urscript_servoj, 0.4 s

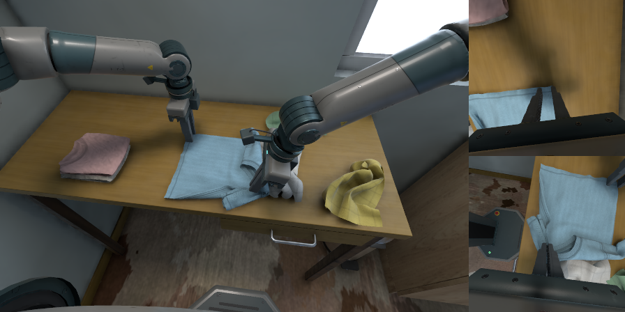R joints 104 21 -123 127 -101 46 16, 441 -7 873, 0 26 -97, 100 0 0, 4. L joints 92 38 -107 100 -91 74 -29, 612 213 860, 0 0 -100, 100 0 0, 23. Torso joints 697. Base. Head 7 53. Camera 130 10 1413, 60 7 -80, 12 -99 0
servoj([1.8149, 0.3629, -2.1391, 2.2082, -1.7586, 0.7961, 0.2831]) # right
rq_move(247) # right
servoj([1.6045, 0.6697, -1.8667, 1.7446, -1.5949, 1.2973, -0.4997]) # left
rq_move(209) # left
set_torso([0.697])
set_base([0.000, 0.000, 0.0000])
set_head([0.1219, 0.9205])

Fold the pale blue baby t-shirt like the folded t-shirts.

servoj([1.8144, 0.3627, -2.1392, 2.2068, -1.7574, 0.7957, 0.2814]) # right
rq_move(245) # right
servoj([1.5919, 0.6675, -1.8692, 1.7382, -1.6029, 1.2882, -0.5014]) # left
rq_move(215) # left
set_head([0.1202, 0.9188])
